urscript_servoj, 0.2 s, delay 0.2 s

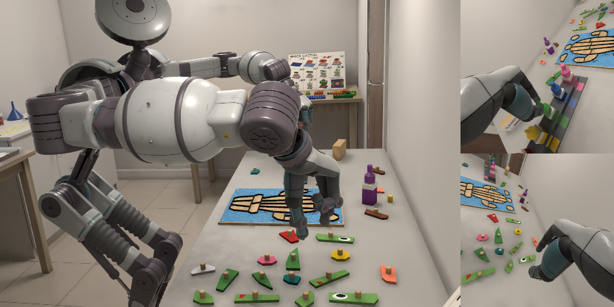R joints 135 73 -100 62 126 -76 -66, 743 -675 193, 0 0 -100, 62 78 0, 25, tips 21 26 154, 23 89 155, 9 54 93. L joints 121 67 -89 123 73 -55 26, 674 205 137, 2 -1 -100, -82 58 -2, 0, tips 22 -44 153, 24 -73 154, 9 -56 78. Torso joints 342. Base. Camera 766 -1417 557, -21 93 -29, 98 20 -8
servoj([2.3501, 1.2705, -1.7453, 1.0779, 2.2031, -1.3257, -1.1576]) # right
rq_move(201) # right
set_thumb([0.021, 0.026, 0.154]) # right
set_index([0.023, 0.089, 0.155]) # right
set_middle([0.009, 0.054, 0.093]) # right
servoj([2.1200, 1.1629, -1.5559, 2.1394, 1.2816, -0.9532, 0.4468]) # left
rq_move(254) # left
set_thumb([0.022, -0.044, 0.153]) # left
set_index([0.024, -0.073, 0.154]) # left
set_middle([0.009, -0.056, 0.078]) # left
set_torso([0.342])
set_base([0.000, 0.000, 0.0000])

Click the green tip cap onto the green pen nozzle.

set_thumb([0.021, 0.026, 0.153]) # right
servoj([2.1095, 1.1627, -1.5586, 2.1391, 1.2701, -0.9454, 0.4492]) # left
rq_move(255) # left
set_thumb([0.026, -0.070, 0.143]) # left
set_index([0.028, -0.048, 0.144]) # left
set_middle([0.009, -0.055, 0.079]) # left
set_base([0.000, 0.000, -0.0002])
